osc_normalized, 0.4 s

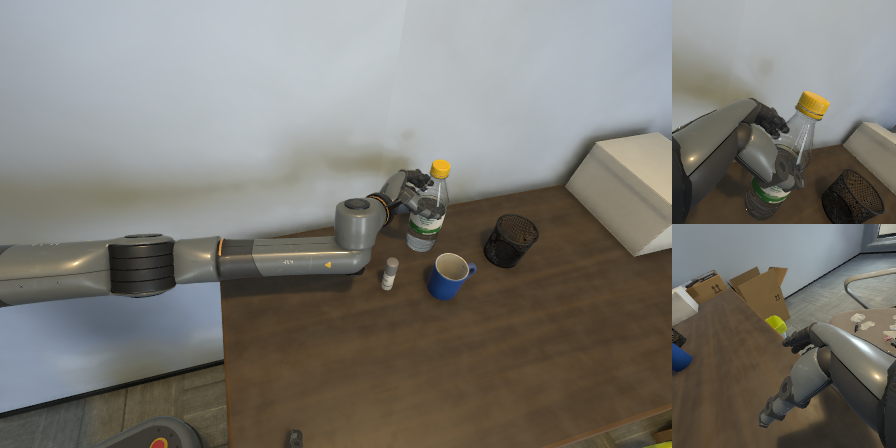R 516 -177 77, 63 46 -62, 49 -86 -15, 96, tips 17 -13 122, 29 106 124, 6 107 125, -18 107 121. L 908 144 147, 84 -26 -47, -35 -93 -10, 65, tips 17 -1 123, 27 -81 125, 6 -83 125, -15 -77 121. Camera 485 -224 663, 31 57 -76, 89 -45 3

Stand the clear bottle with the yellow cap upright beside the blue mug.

[0.000, 0.000, 0.000, 0.000, 0.000, 0.000, -1.00, 0.000, 0.000, 0.000, 0.000, 0.000, 0.000, 0.000, 0.000, 0.000, 0.000, 0.000, 0.000, -0.021, 0.008, 0.014, 0.000, 0.000, 0.000, -0.68, -0.002, 0.062, -0.002, 0.008, -0.083, 0.001, 0.000, -0.075, 0.001, -0.007, -0.081, 0.000]
